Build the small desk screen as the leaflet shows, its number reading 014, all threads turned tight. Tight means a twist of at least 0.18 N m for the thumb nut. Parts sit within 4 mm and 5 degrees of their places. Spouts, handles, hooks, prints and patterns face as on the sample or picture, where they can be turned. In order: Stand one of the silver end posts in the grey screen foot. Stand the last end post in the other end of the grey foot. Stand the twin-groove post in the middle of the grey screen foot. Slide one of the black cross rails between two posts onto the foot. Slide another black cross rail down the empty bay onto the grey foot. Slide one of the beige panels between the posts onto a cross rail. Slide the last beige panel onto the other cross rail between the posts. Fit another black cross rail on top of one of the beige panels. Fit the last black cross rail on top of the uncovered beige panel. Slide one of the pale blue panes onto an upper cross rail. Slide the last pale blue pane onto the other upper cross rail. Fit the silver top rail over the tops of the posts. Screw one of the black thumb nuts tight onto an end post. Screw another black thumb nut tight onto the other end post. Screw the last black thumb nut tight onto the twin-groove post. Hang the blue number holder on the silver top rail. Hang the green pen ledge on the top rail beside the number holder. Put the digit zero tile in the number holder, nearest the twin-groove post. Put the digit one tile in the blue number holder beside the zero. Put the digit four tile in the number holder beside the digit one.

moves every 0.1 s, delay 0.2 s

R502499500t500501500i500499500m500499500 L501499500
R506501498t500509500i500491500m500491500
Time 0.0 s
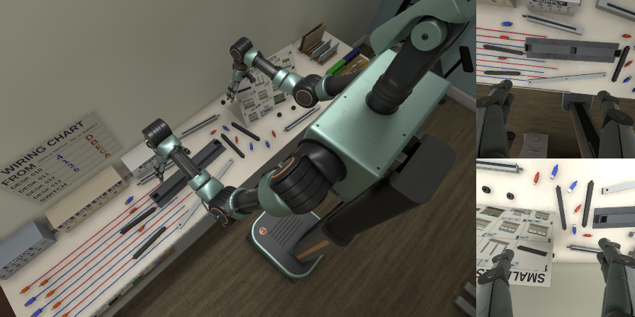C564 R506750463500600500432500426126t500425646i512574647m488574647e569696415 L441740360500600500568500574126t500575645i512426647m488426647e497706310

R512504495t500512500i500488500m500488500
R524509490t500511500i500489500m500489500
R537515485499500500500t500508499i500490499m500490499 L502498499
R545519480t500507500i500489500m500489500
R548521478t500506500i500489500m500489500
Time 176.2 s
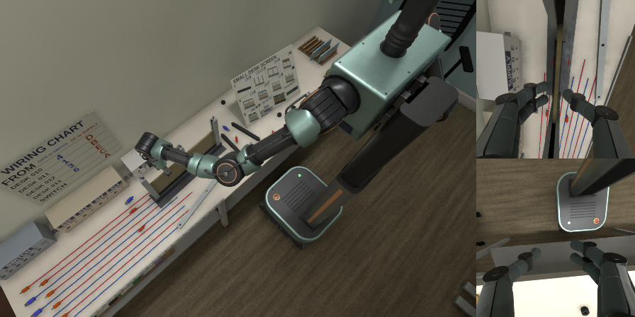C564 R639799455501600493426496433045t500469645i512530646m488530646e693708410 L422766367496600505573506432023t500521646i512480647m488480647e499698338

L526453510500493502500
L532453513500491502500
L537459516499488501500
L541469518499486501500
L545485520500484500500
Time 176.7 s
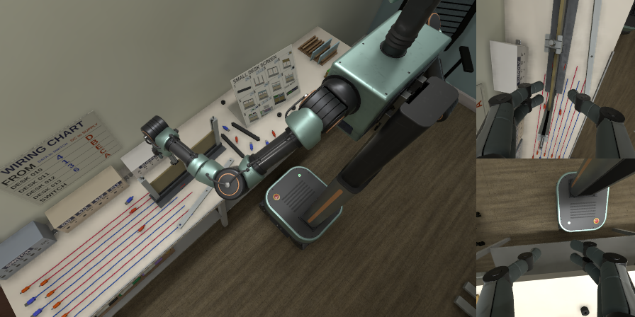C564 R639799455501600493426496433045t500469645i512530646m488530646e693708410 L433746372492600503579508439036t500527646i512474647m488474647e501690322

L548499521501482499500
L546512520501480498500
L543520518502480497500
L540525516502480496500
L539526515502480496500
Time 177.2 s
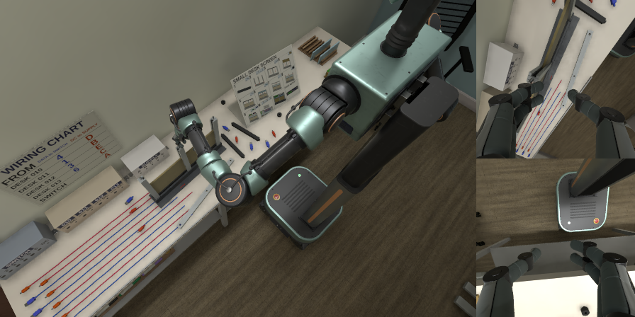C564 R640799455501600493426496433045t500469645i512530646m488530646e693708410 L456741382491600500594508466037t500527646i512474647m488474647e504687316

L538525516502480498500
L538524516501480499500
L538525515500480499500
L537526516500480499500
L535528517500480500500
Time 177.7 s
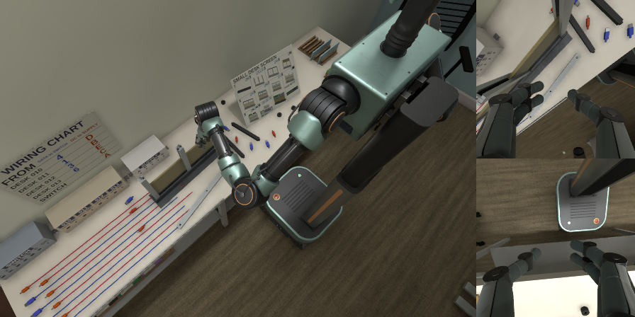C564 R639799455501600493426496433045t500469645i512530646m488530646e693708410 L475754391496600501600504501037t500527646i512474647m488474647e516706321

L533530517500480500500
L532533518500480499500
L530534519501481499500
L527538522500480500500
L521541524500481501500
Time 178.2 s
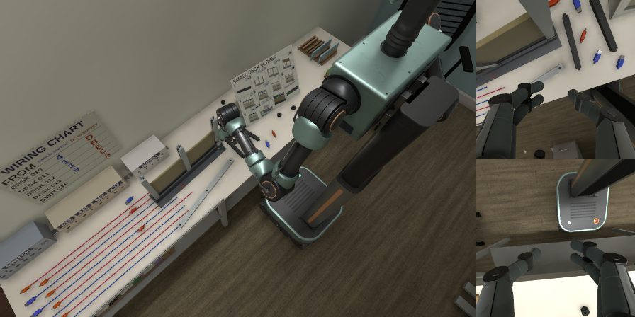C564 R640799455501600493426496433045t500469645i512530646m488530646e693708410 L493770400497600500593503537037t500527646i512474647m488474647e540725336

L514544526499484501500
L507546527499487501500
L500545524499492500500
L494543521499496500500
L493535514
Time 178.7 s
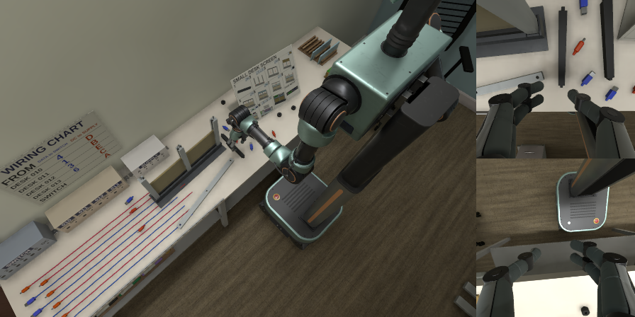C564 R640799455500600493426496433045t500469645i512530646m488530646e693708410 L503792413497600498577504564037t500527646i512474647m488474647e558731356

L496525506
L499514501
L500506500
hold
hold
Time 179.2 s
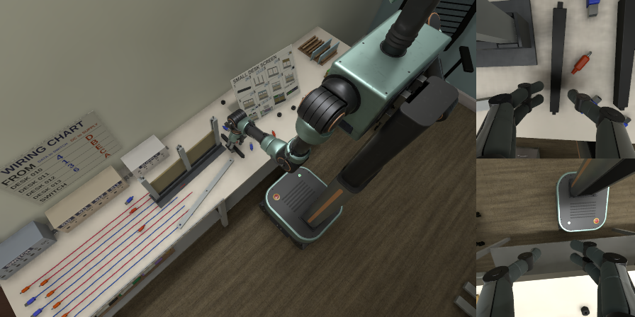C564 R640799456501600493426496433045t500469645i512530646m488530646e693708410 L500809419497600496575504566037t500527646i512474647m488474647e555730365

hold
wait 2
L499500499
hold
hold
L500499499
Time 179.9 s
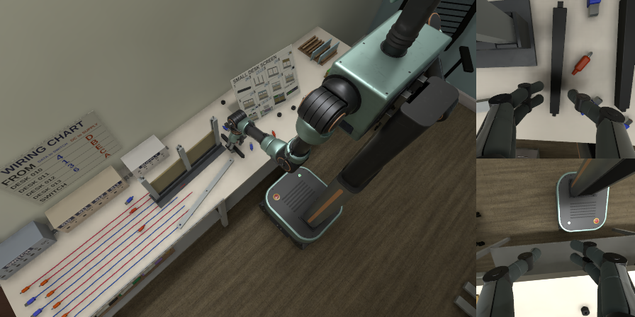C564 R640799456501600493426496433045t500469645i512530646m488530646e693708410 L500809419497600497575504566037t500527646i512474647m488474647e555730365

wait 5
L500503500t500498500i500502500m500502500
L500506500501500500500t500492498i500506498m500506498
L500511500t500497499i500503499m500502499
L500513500t500492498i500507499m500507499
L501511500t500502501i500499501m500499501
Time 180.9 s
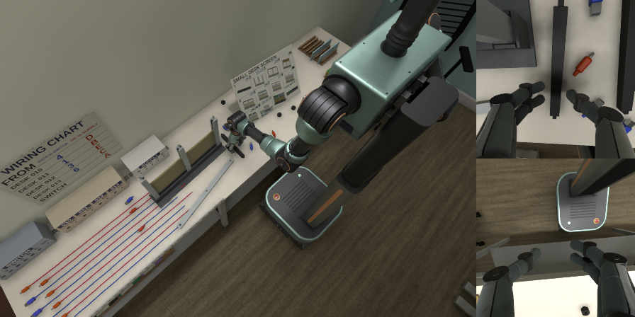C564 R640799456501600493426496433045t500469645i512530646m488530646e693708410 L500811419497600498575504566029t500523645i512477646m488477646e554730365

L501505500t500499501i500502501m500501501
L500502499t500498502i500503501m500503501
L500502499i500505500
Lt500495500i500505500m500505500
Lt500494500i500505500m500505500
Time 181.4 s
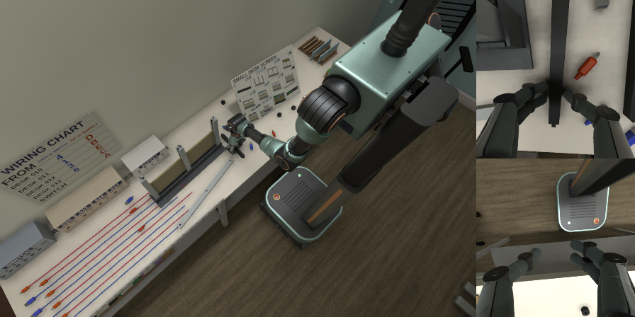C564 R640799456501600493426496433045t500469645i512530646m488530646e693708410 L500815419497600498575504566025t500521645i512480647m488479647e553730366

Lt500494500i500505500m500505500
Lt500499500i500501500m500505500
Lt500496498i500504499m500503499
Lt500489495i500509496m500507496
Lt500483493i500513495m500511495
Lt500482492i500513495m500512495
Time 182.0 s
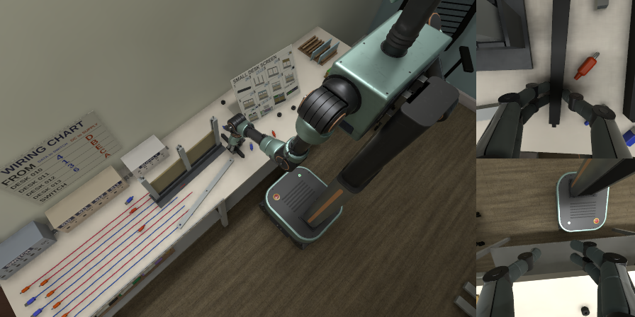C564 R640799455500600493426496433045t500469645i512530646m488530646e693708410 L500815419497600498575504566016t500517646i512484647m488485647e553730366

L500499499
L500497499i500513495
L500492499
L501482499
L503472496500502500500
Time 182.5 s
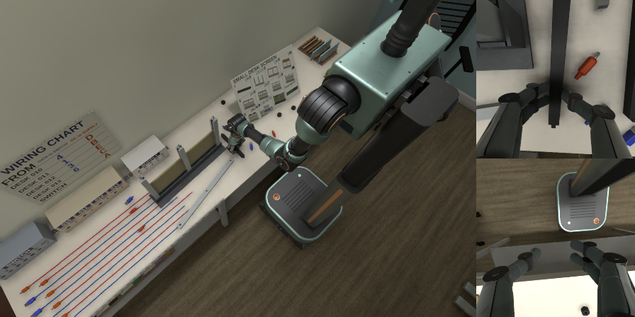C564 R640799456501600493426496433045t500469645i512530646m488530646e693708410 L500815419497600498575504566013t500516645i512485647m488485646e553730366

L507466486500506500500
L511464474500510500500
L510465463499514500500
L506467456499518500500
L496469454499519500500
